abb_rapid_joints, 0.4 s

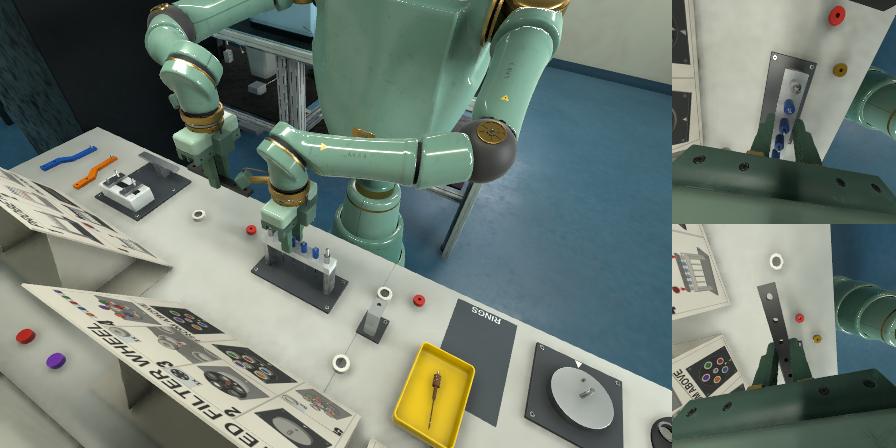R joints 70 37 -72 101 115 -120 11, 448 -169 193, -1 0 -100, -100 -1 1, 17. L joints 72 10 -87 79 102 -103 12, 454 7 119, 1 0 -100, -100 -1 -1, 26. Torso joints 484. Base. Camera 809 280 642, -61 -31 -73, -50 87 5
T_ROB_R: MoveAbsJ [70.1,36.7,-72.4,101.1,114.8,-119.9,11.2], vmax, fine, tool0;
T_ROB_R: g_MoveTo 16.8;
T_ROB_L: MoveAbsJ [71.6,9.9,-86.8,79.3,102.3,-103.4,12.5], vmax, fine, tool0;
T_ROB_L: g_MoveTo 26.2;
Set_torso [484.2];
Set_base [0.0,0.0,0.0];

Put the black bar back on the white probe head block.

T_ROB_R: MoveAbsJ [70.2,36.7,-72.5,101.2,114.8,-119.9,11.2], vmax, fine, tool0;
T_ROB_R: g_MoveTo 0.0;
T_ROB_L: MoveAbsJ [74.9,11.1,-86.5,82.3,106.7,-106.2,15.8], vmax, fine, tool0;
Set_base [-0.1,0.0,0.0];
